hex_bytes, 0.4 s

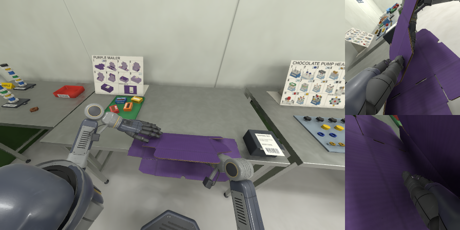R 116 569 275, -11 98 17, -59 -20 78, 30, tips 56 104 74, 27 143 98, 4 154 101, -17 144 98, -40 122 86. L -153 480 334, 25 97 0, -97 25 -1, 31, tips 58 -103 74, 27 -144 97, 4 -153 102, -17 -145 97, -40 -121 87. Base. Head 17 43. Camera 1336, 0 68 74, 100 0 0

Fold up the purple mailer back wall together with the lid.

8028107B57FF801810D9F8008008008018177E38027F1800800800800800800800334886749A377D97ACA8C7EC7F1808800800800800800800800800800800800800800800800800800
